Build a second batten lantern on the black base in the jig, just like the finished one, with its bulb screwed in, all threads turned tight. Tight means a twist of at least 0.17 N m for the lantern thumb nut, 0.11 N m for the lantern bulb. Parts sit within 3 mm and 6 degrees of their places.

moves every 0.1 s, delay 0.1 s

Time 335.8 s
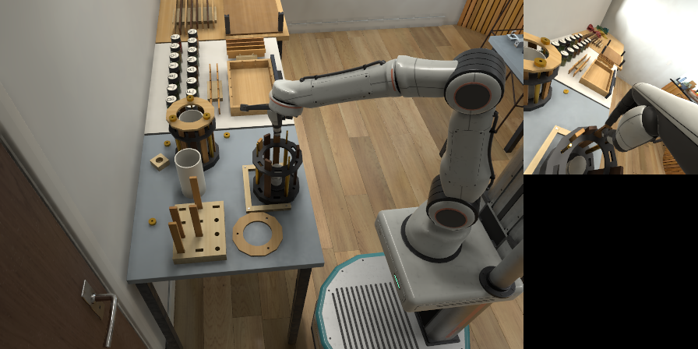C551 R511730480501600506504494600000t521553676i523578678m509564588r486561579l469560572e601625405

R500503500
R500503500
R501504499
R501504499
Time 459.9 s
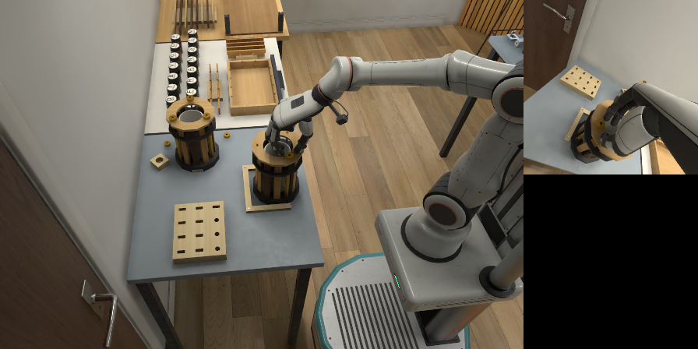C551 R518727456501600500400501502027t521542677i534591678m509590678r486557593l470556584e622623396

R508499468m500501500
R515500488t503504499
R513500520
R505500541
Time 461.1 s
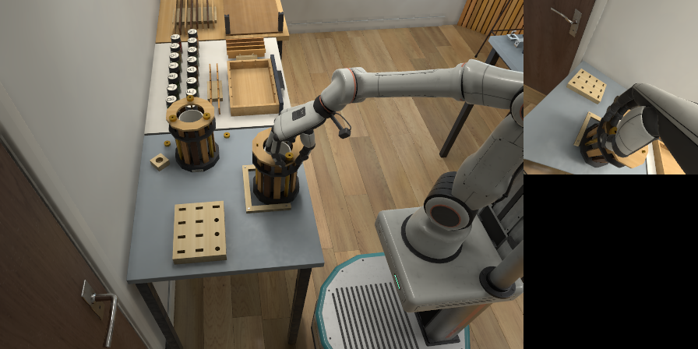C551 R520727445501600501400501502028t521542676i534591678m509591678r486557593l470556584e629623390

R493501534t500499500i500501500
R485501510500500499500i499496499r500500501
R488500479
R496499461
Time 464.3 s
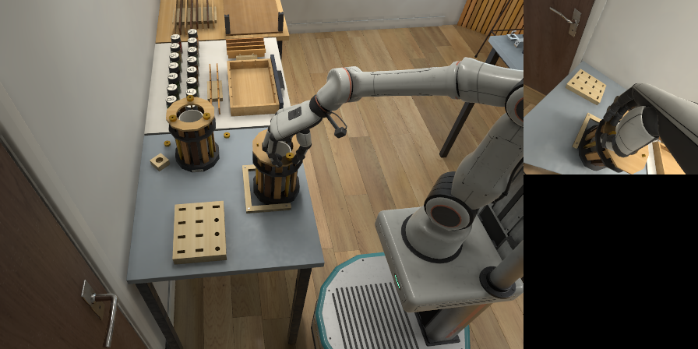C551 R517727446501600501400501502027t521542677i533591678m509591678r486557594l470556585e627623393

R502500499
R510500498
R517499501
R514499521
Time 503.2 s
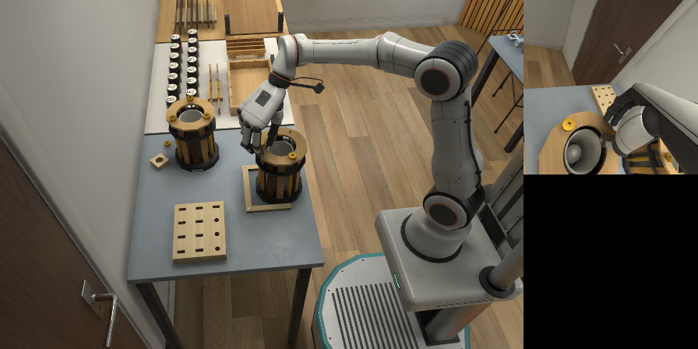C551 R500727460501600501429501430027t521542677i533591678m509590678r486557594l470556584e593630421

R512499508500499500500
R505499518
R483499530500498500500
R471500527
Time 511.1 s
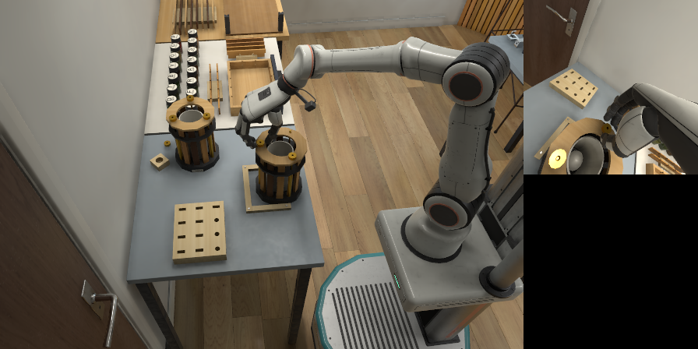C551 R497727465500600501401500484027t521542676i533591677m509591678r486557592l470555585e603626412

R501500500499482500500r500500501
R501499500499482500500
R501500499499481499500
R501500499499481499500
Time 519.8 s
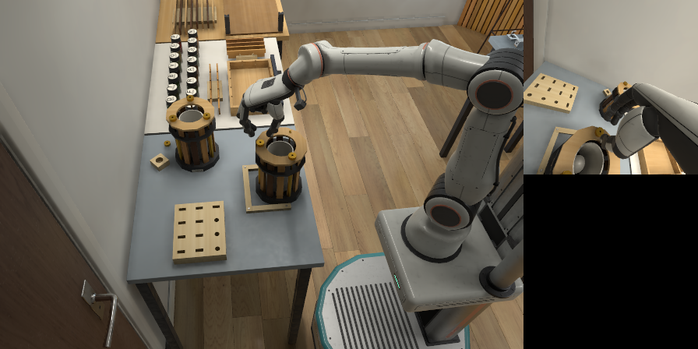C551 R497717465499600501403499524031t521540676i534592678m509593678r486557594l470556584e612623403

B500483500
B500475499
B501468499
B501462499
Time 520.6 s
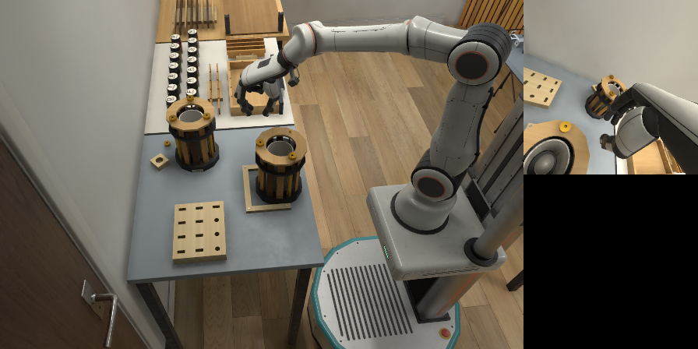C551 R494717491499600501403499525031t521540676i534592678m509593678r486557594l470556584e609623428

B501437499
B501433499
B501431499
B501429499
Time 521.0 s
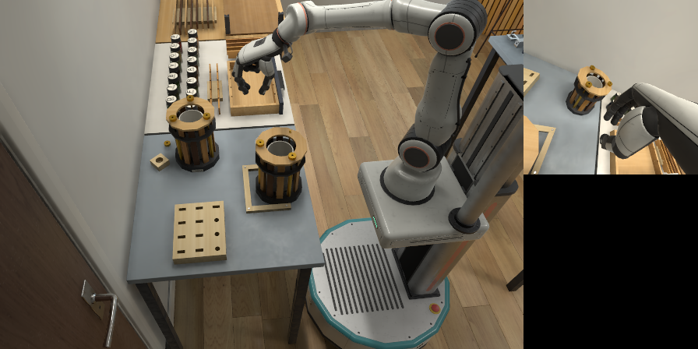C551 R491717518499600501403499525031t521540676i534592678m509593678r486557594l470556584e606623455

B501427498
B501428498
B501427499
B501430499
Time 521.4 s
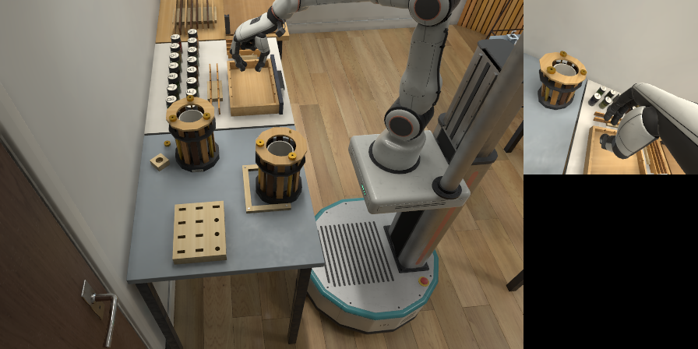C551 R488717550499600501403499526031t521540676i534592678m509593678r486557594l470556584e602623487

B501431499
B501433499
B501436499
B501441498
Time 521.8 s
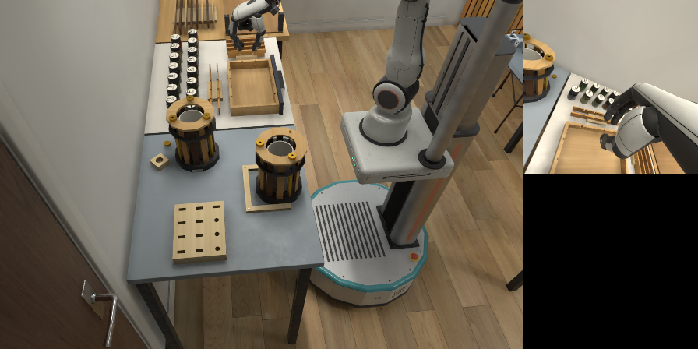C551 R484717580499600501403499526031t521540676i534592678m509593678r486557594l470556584e598623517

B500445498
B500450499
B500455500
B501462499
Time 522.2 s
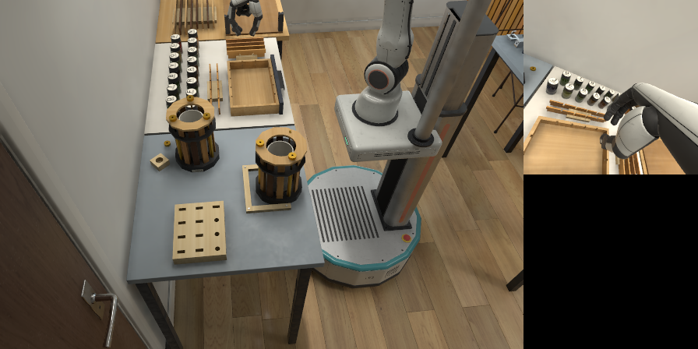C551 R482717605499600501404499526031t521540676i534592678m509593678r486557594l470556584e596623541

B501468499
B500476500
B500483500
B500490500
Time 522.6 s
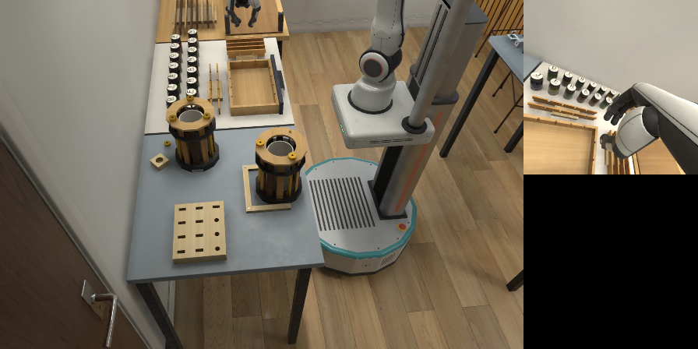C551 R480717618499600500404499526031t521540676i534592678m509593678r486557594l470556584e594623555

hold
hold
hold
hold
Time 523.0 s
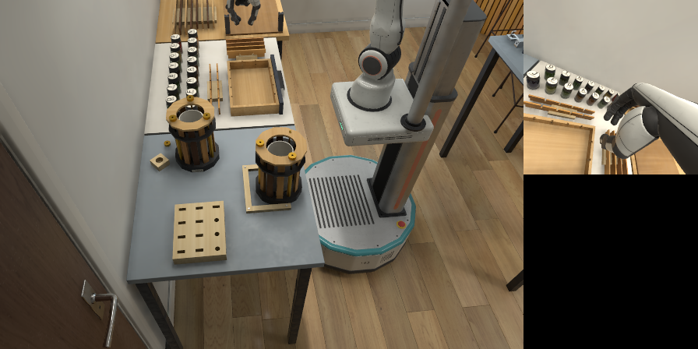C551 R480717622499600501404499526031t521540676i534592678m509593678r486557594l470556584e594623557

R487506482500493500500t501497500i500503500m500502500
R474512464500486500500i500504500m500503500
R468515457500483500500
R469514458500484501500
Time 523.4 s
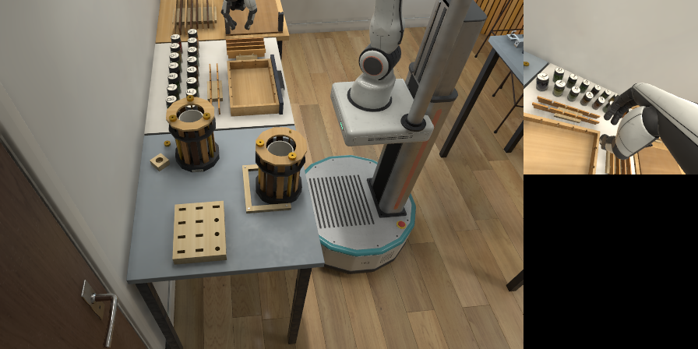C551 R477719616499600500402499519034t521539676i534594678m509594678r486557594l470556584e591624558

R469515457499483501500
R469514457499483501500
R468514457499483501500
R469515457499484501500
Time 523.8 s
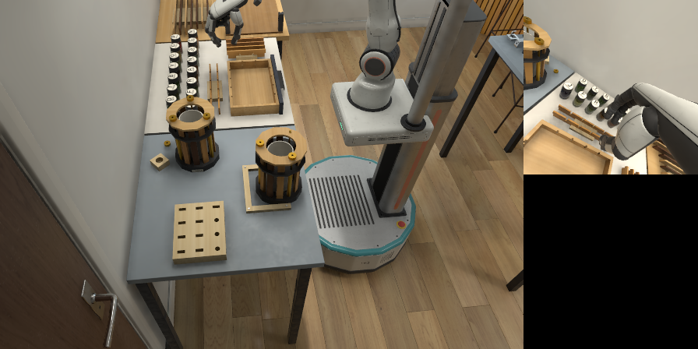C551 R461726596500600501400500491038t522537676i534596678m509596678r486557594l470556584e582625561

R469515457499484501500
R469514457499483502500
R470513457499483502500
R470514457499484501500
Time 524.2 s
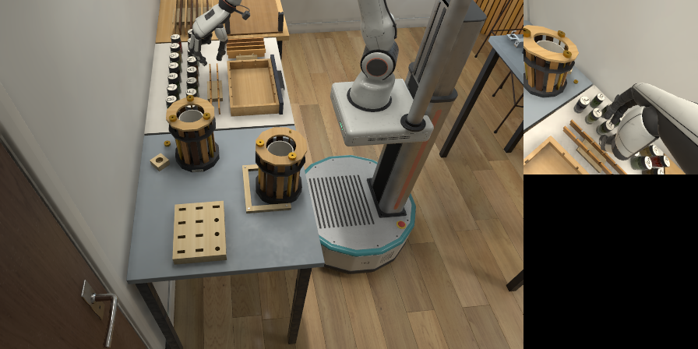C551 R448733577500600501406500467038t522537676i534596678m509596678r486557594l470556584e569630562

R469514457498484501500
R470514458498484501500
R476511467499487502500
R483508476499490502500
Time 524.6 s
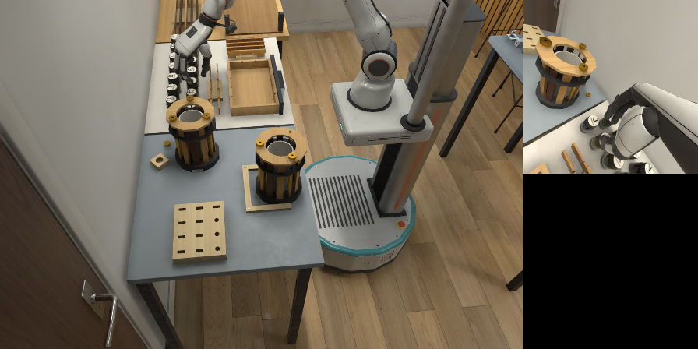C551 R435739558501600500417501445038t522537676i534596678m509596678r486557594l470556584e554637561

R491503487
hold
hold
R501499500
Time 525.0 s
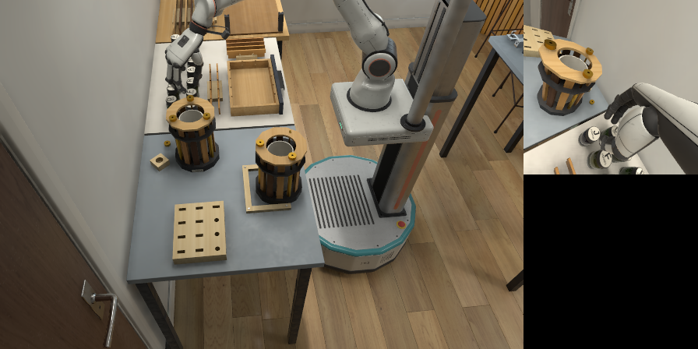C551 R430742551500600500422500438038t522537676i534596678m509596678r486557594l470556584e549641560

hold
hold
hold
R493502488500495500500
R485507476500491500500
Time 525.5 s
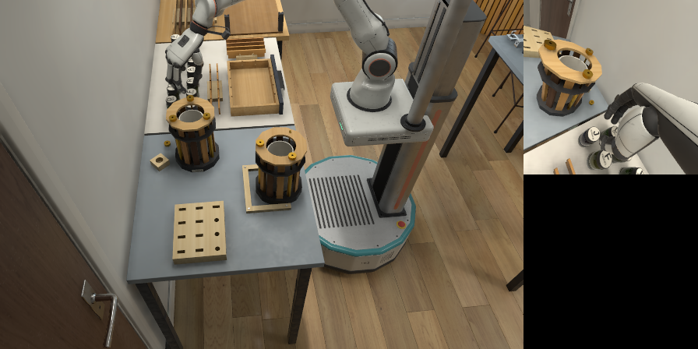C551 R430742551499600499422499438038t522537676i534596678m509596678r486557594l470556584e549640560

R480518469500488500500
R479526467500488501500
R479529466500488501500
R479529466500487501500
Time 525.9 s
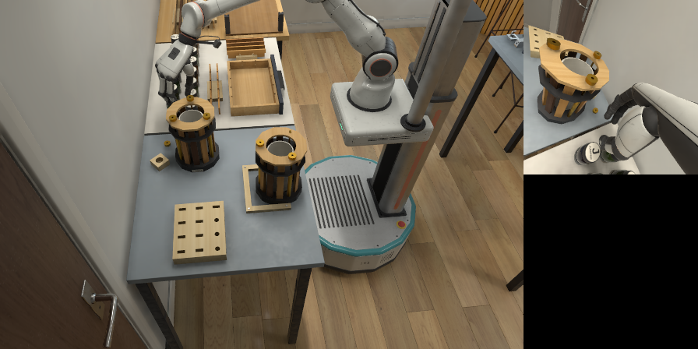C551 R423747541500600499431499427038t522537676i534596678m509596678r486557594l470556584e538650558

R479529467499487501500
R478530466499488501500
R480529469499489501500
R483528472499490501500
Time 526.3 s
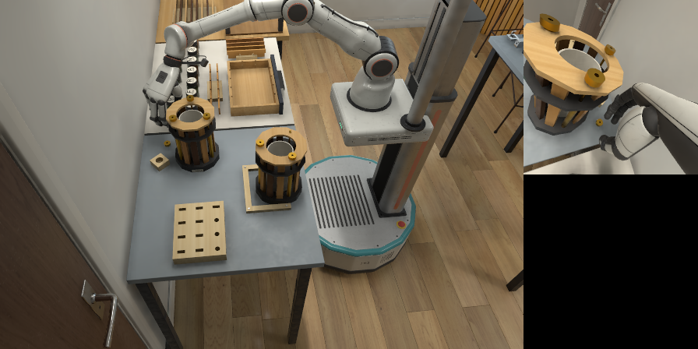C551 R413762524500600500448500414038t522537676i534596678m509596678r486557594l470556584e525667553

R489525483499494502500
R496520494
R500510500
hold
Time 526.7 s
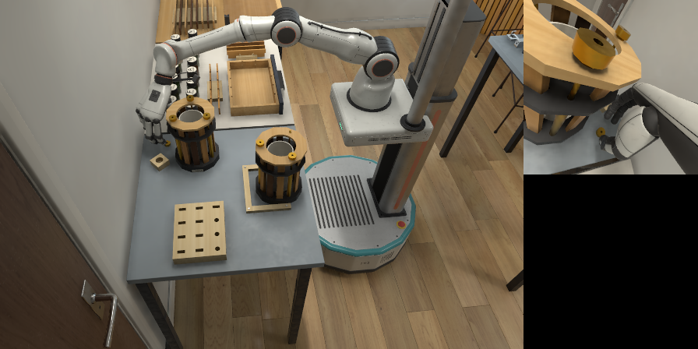C551 R408773516500600499457499410038t522537676i534596678m509596678r486557594l470556584e518682550

hold
R500498501500500500500
hold
hold
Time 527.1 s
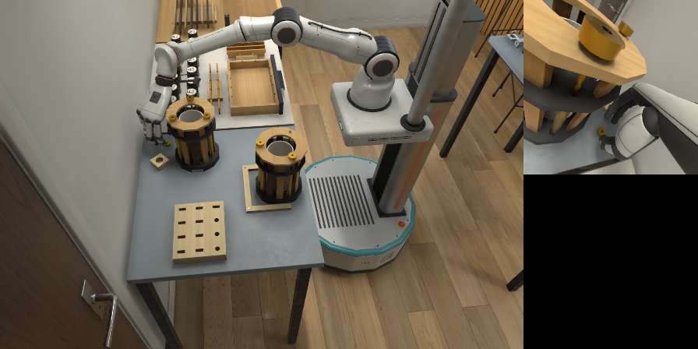C551 R408774516499600499457499410038t522537676i534596678m509596678r486557594l470556584e518682550

hold
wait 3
R502499501
hold
hold
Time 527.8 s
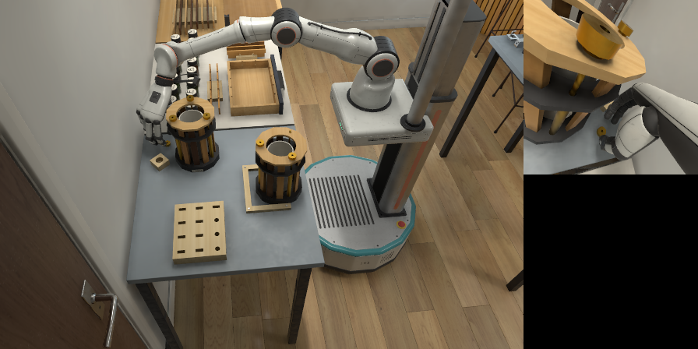C551 R408774516499600499457499410038t522537676i534596678m509596678r486557594l470556584e518682550

hold
R501507501
R501514501
R502516501
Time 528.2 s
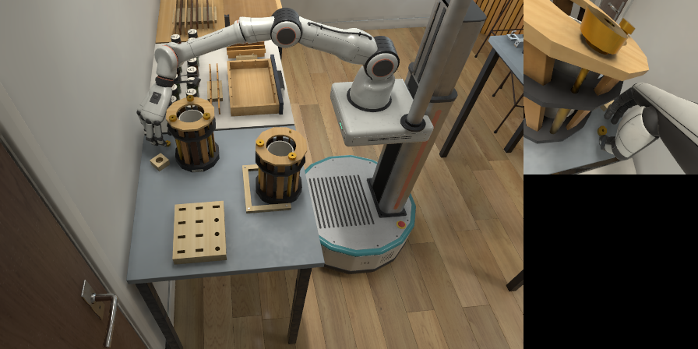C551 R408776516500600499457499410038t522537676i534596678m509596678r486557594l470556584e518682550

R501510501
R501507501
R501504501
R501501500
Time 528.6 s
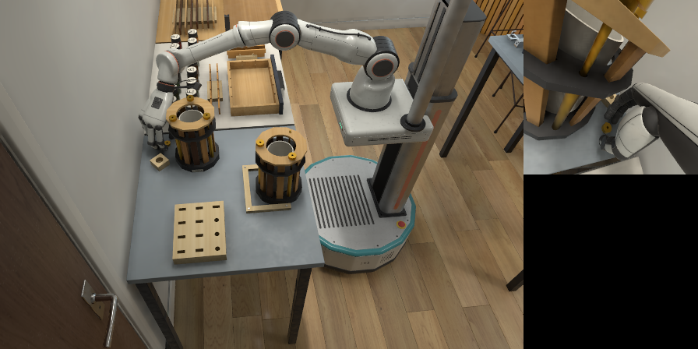C551 R408781516500600499457499410038t522537676i534596678m509596678r486557594l470556584e517685550

hold
R501499500
Rt500504500i500496500m500496500
hold
Ri500496500m500496500
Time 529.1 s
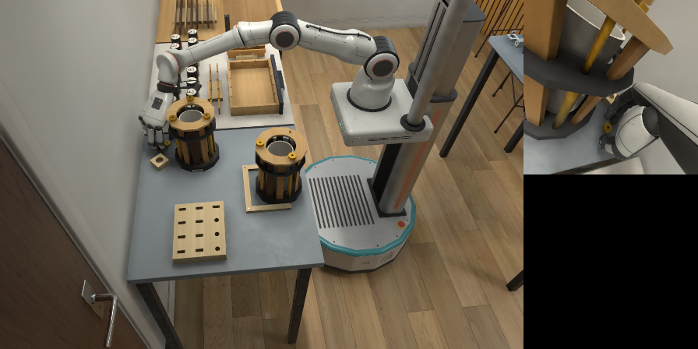C551 R408781516499600499457499410034t522539676i534594678m509594678r486557594l470556584e517685550

Rt500503500i500496500m500496500
Ri500496500m500496500
Ri500496500m500496500
Rt499502500i500496500m500496500
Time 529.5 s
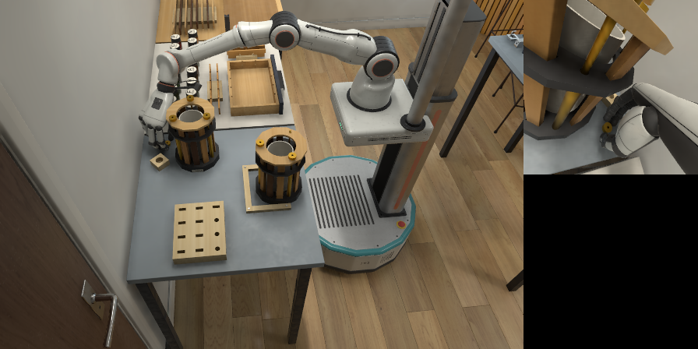C551 R408782516499600499457499410026t522542676i534589678m509589678r486557594l470556584e517685550

Rt499503500i500496500m500496500
Ri500496500m500496500
Rt500503500i500495500m500495500
Rt500503500i500495500m500495500
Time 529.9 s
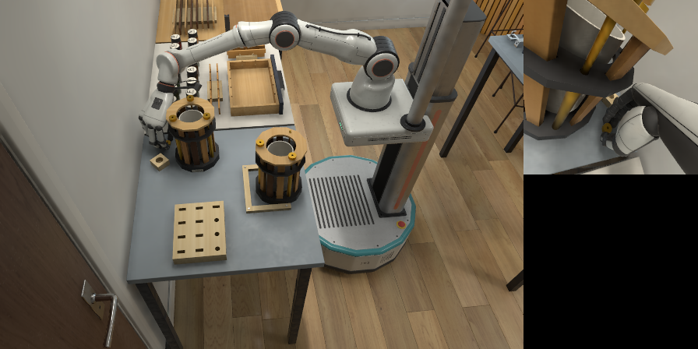C551 R408781516499600499457499410019t521545676i534585678m509585678r486557594l470556584e517685550

Rt500499500i500499500m499500500
Rt501504499i499499499m500499499r500500499l500500499
Rt501509498i499497499m500497498r500500496l500500496
Rt501511497i499496498m500496498l501500496
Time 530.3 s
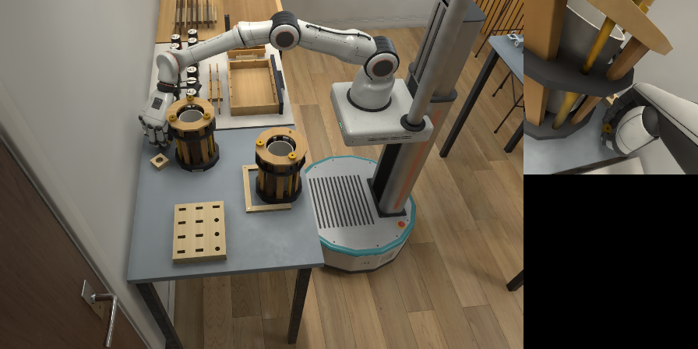C551 R408781516499600499457499410017t521545676i534583678m509583678r486557593l470556584e517685550

Rt501507499i499497499r500500496l501501496
Rt501508498i499495498m499495498r500500496l501501496
Rr500500496
Rr500501496l501501497
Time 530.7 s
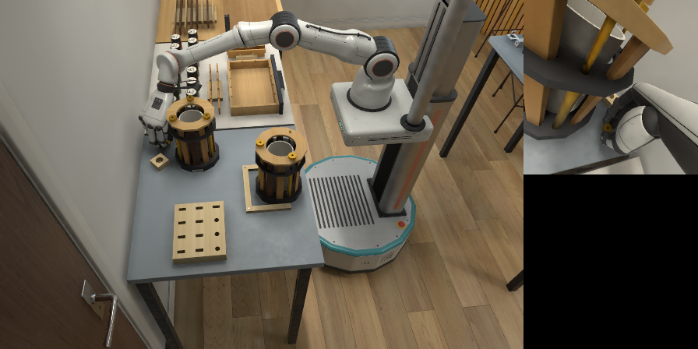C551 R408782516499600499457499410015t521546676i533583678m509582677r486557587l470557579e517685550

Rm500496499r500501496l500501497
Rt500509498r500501496l500501497
R502487502r499501496l500501497
R504465505500502500500l500501497
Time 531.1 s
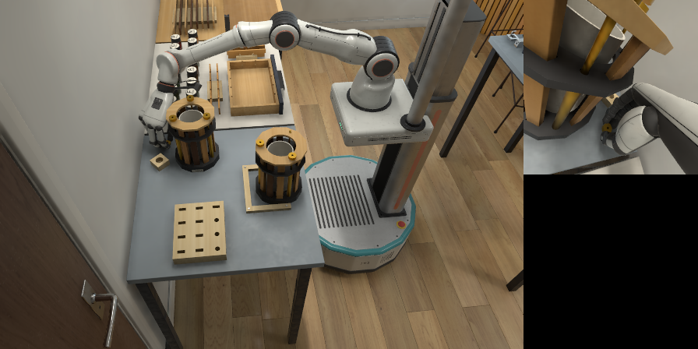C551 R408781516499600499457499410015t521547676i533583678m509582678r486558583l470558575e517685550

R509452513500505500500t501510497i499494499m500495498r499502498l500501498
R516455524500509500500t501511497r500502498l500501499
R521460533500512500500
R523462535500513499500i499494498r500502499
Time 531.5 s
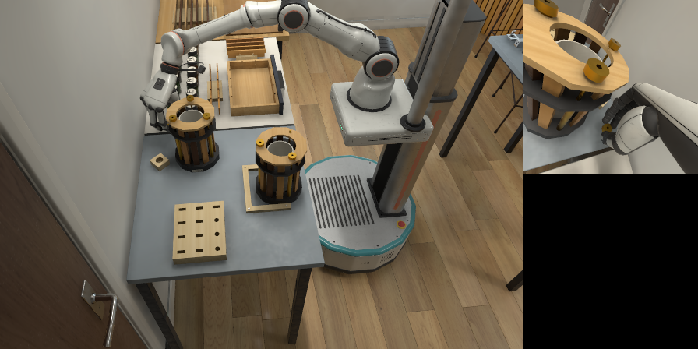C551 R412763524498600499448498415014t521547676i534583678m509582678r486560580l469559572e523669553

R525463533500512499500
R528464530500509499500
R534466525
R540467521501500499500
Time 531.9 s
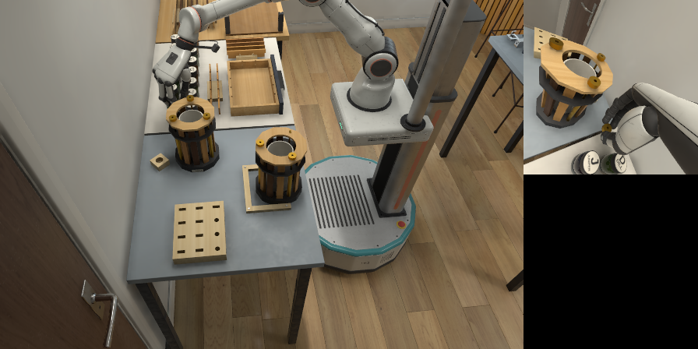C551 R423747538498600498435497424014t521547676i534583678m509582678r486561580l469559572e538650557

R544469515501496499500
R546470511501492498500
R547473503500489498500
R547476492500487498500
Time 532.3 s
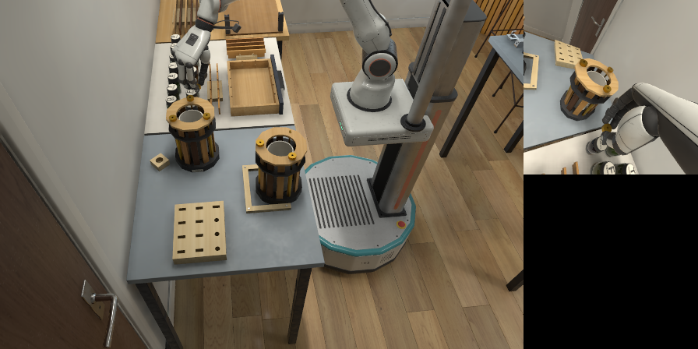C551 R442734544497600499441497420014t521547676i534583678m509582678r486561580l469559572e554637559

R547480482501485497500
R545484473501483497500
R543488466500482498500
R541490462499481498500
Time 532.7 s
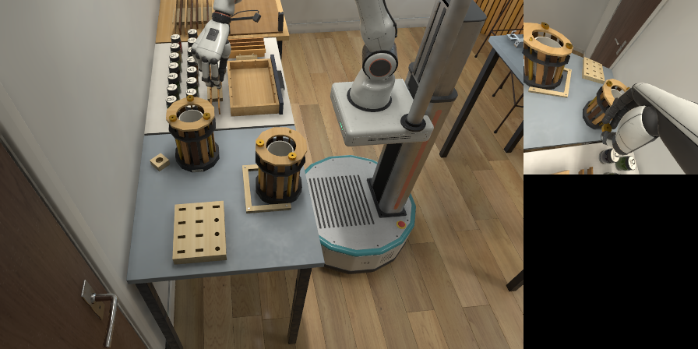C551 R461726536497600499460498408014t521547676i534583678m509582678r486561580l469559572e568630556

R539491461500481497500
R538492461500481497500
R539492461499481498500
R539491461499481498500
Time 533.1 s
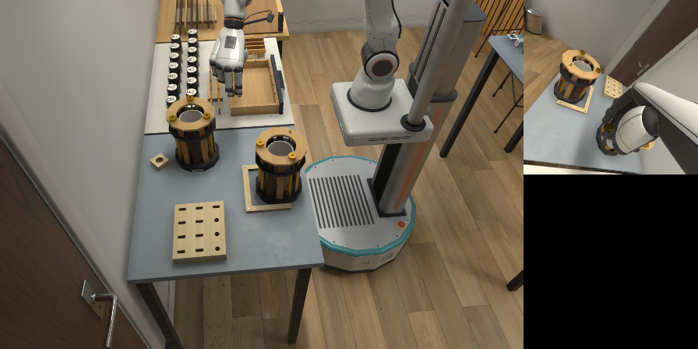C551 R478723520498600499487499401014t521547676i534583678m509582678r486561580l469559572e577626552

R539491461499482498500
R539492461499482498500
R539491461499481499500
R539491461500481499500
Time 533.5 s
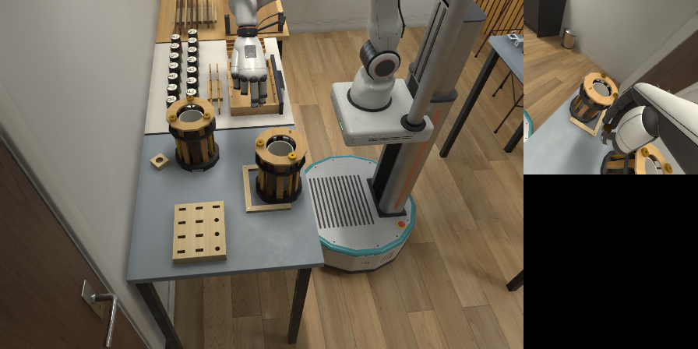C551 R495719503499600499514499401014t521547676i534583678m509582678r486561580l469559572e584625549

R540491460500481498500
R539492461499482498500
R536495464499483498500
R531501470499486499500
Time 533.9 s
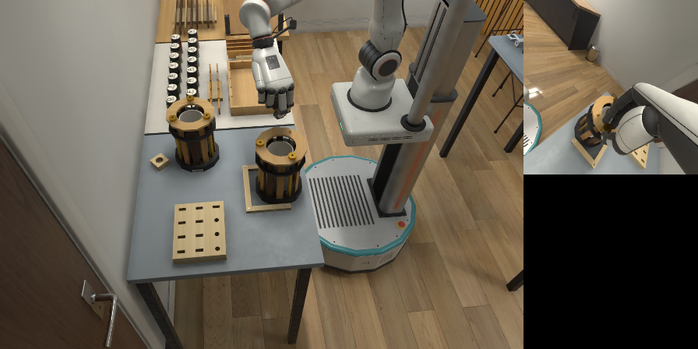C551 R512716486499600499540500408014t521547676i534583678m509582678r486561580l469559572e589624547

R520507480499490499500
R510512490
R503513497
R501511501
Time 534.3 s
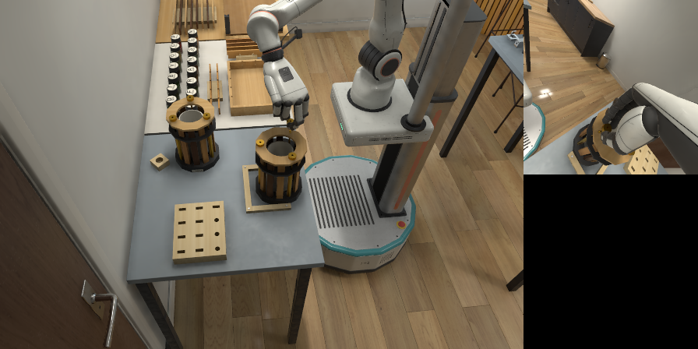C551 R520719479500600500551500414014t521547676i534583678m509582678r486561580l469559572e589624546

R500506501
R500502501
R500500501499499500500
R501499501
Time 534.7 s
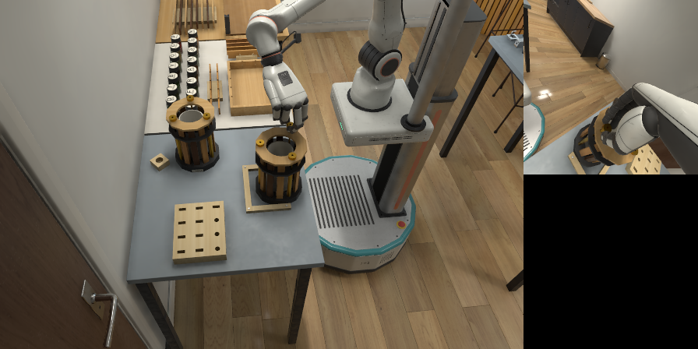C551 R520722479501600499551499414014t521547676i534583678m509582678r486561580l469559572e588624545

hold
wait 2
R501502501
R502506500
R502507500
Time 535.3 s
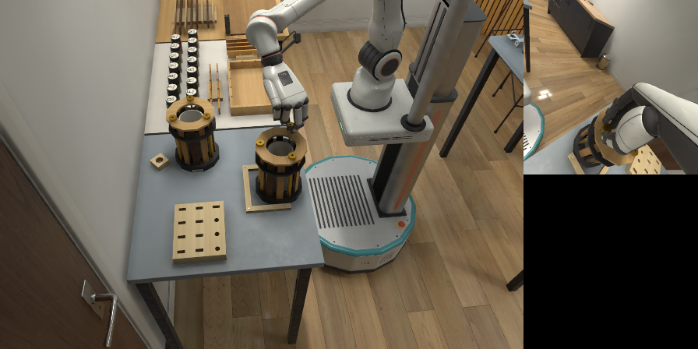C551 R520722479501600498551498414014t521547676i534583678m509582678r486561580l469559572e588624545

R501505501
R500505502
R500505501500502500500
R501503501500509500500
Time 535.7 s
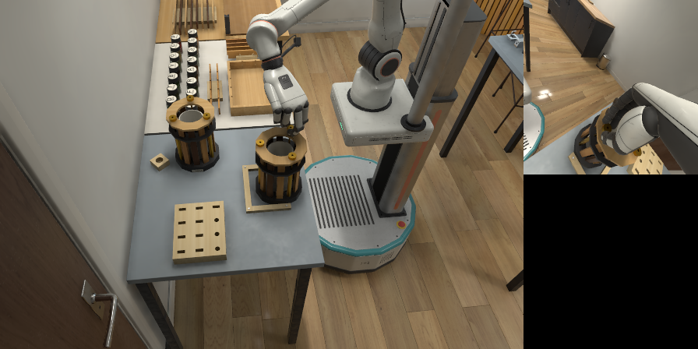C551 R520725479501600499552498414014t521547676i534583678m509582678r486561580l469559572e587624545

R501500501500515500500
R501499501500518500500
R501500501500519501500
R501500501499520501500
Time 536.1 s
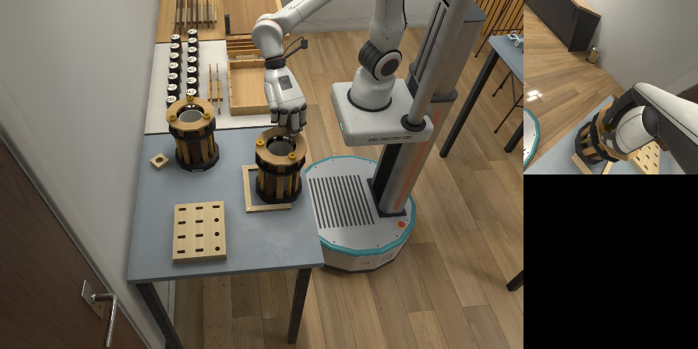C551 R520726479501600499534499406014t520547676i534582678m509582678r486561580l469559572e591623547

R501499501499520501500
R501500501500519501500
R501500501500519501500
R501500501500520501500
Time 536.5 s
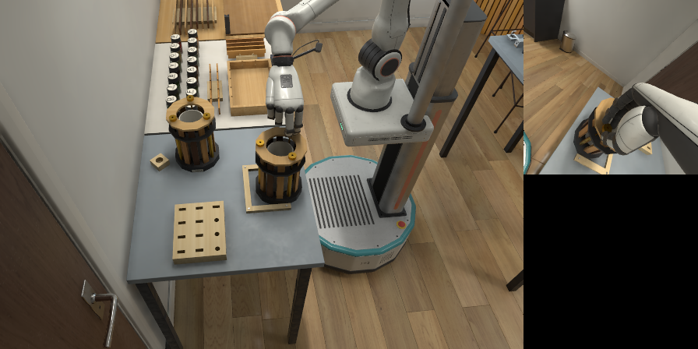C551 R520726479501600499505499400014t520547676i534582678m509582678r486561580l469559572e601623551

R501500501500518501500t503511497
R501500501499511501500
hold
hold
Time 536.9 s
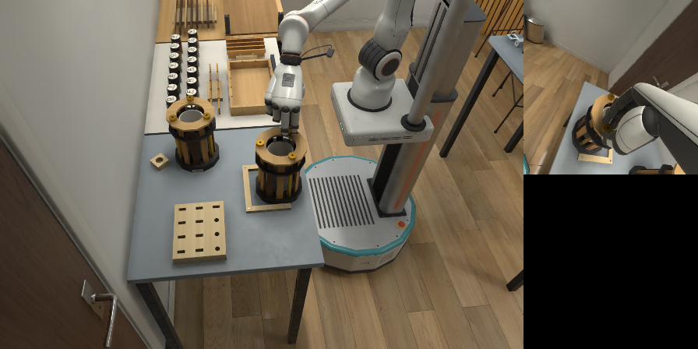C551 R520726479500600499481499402014t520547676i534582678m509582678r486561580l469559572e608623554

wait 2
Rt501506499i499497499m500497499
Rt500501500i500500501m500499500
Rt500499500i500501500m500501500
Rt500499500i500502500m500502500
Rt500498499i500502499m500503499
Rt500497500i500503500m500503500
